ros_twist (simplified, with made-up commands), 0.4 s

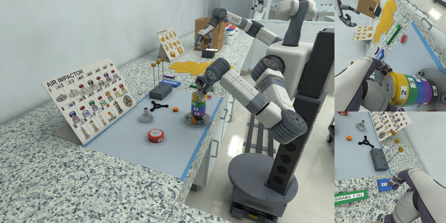R 540 51 262, 0 -1 -100, 41 91 -1, 63, tips 15 8 124, 24 86 125, 6 86 125, -10 40 66, -22 39 59. L 265 457 142, 41 13 -90, -50 86 -10, 82, tips 15 2 124, 24 -94 126, 6 -95 125, -10 -41 61, -22 -39 56. Base. Camera -248 1220 567, 60 -63 -49, -72 -69 0

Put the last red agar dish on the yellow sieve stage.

right_twist: {linear: {x: 0.000, y: 0.000, z: 0.000}, angular: {x: 0.00, y: 0.00, z: 0.00}}
right_gripper: {position: 0.063}
right_thumb: {thumb_x: 0.000, thumb_y: 0.000, thumb_z: 0.000}
right_index: {index_x: 0.000, index_y: 0.000, index_z: 0.000}
right_middle: {middle_x: 0.000, middle_y: 0.000, middle_z: 0.000}
right_ring: {ring_x: 0.000, ring_y: 0.000, ring_z: 0.000}
right_little: {little_x: 0.000, little_y: 0.000, little_z: 0.000}
left_twist: {linear: {x: 0.054, y: -0.020, z: 0.097}, angular: {x: -0.03, y: 0.06, z: 0.08}}
left_gripper: {position: 0.081}
left_thumb: {thumb_x: 0.000, thumb_y: 0.000, thumb_z: 0.000}
left_index: {index_x: 0.000, index_y: 0.000, index_z: 0.000}
left_middle: {middle_x: 0.000, middle_y: 0.000, middle_z: 0.000}
left_ring: {ring_x: 0.000, ring_y: -0.001, ring_z: 0.006}
left_little: {little_x: 0.000, little_y: 0.000, little_z: 0.004}
cmd_vel: {linear: {x: 0.000, y: 0.000}, angular: {z: 0.000}}
